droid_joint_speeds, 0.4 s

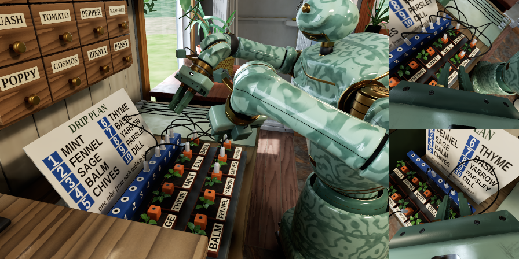R joints 128 8 -87 89 -134 85 20, 653 88 163, 57 32 -76, 62 -78 14, 21. L joints 120 77 -76 113 -82 90 -61, 528 268 163, 16 -63 -76, -96 -29 3, 21. Torso joints 86. Base. Camera 602 848 463, -1 -90 -44, -100 1 -1

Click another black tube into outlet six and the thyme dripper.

[0.04, 0.02, 0.00, 0.03, 0.04, 0.02, -0.08, 0.81, 0.03, -0.03, 0.02, 0.02, -0.02, 0.02, 0.09, 0.81, 0.000, 0.000, 0.000, 0.000]
